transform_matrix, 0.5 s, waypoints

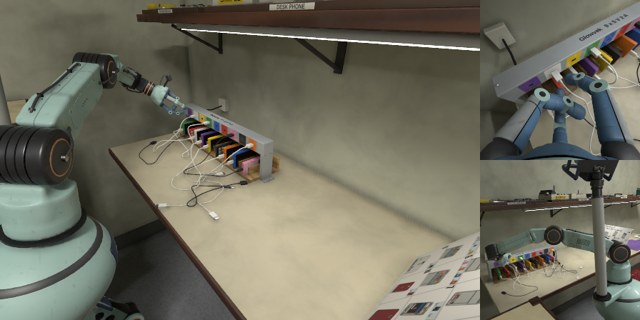R 554 461 171, 72 -45 -54, -69 -55 -47, 27, tips 0 29 103, 15 8 146, -16 9 147. Base. Camera 7 -655 536, 55 70 -46, 79 -62 1
matrix: 0.086 -0.693 0.715 0.554 -0.709 -0.548 -0.445 0.461 0.700 -0.468 -0.539 0.171; gripper: 0.027; thumb: 0.000 0.029 0.103; index: 0.015 0.008 0.146; middle: -0.016 0.009 0.147
base: 0.000 0.000 0.000

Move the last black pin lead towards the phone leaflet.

matrix: 0.441 -0.336 0.832 0.519 -0.296 -0.930 -0.218 0.413 0.847 -0.150 -0.509 0.186; thumb: 0.000 0.030 0.103; index: 0.015 0.009 0.147; middle: -0.015 0.009 0.147
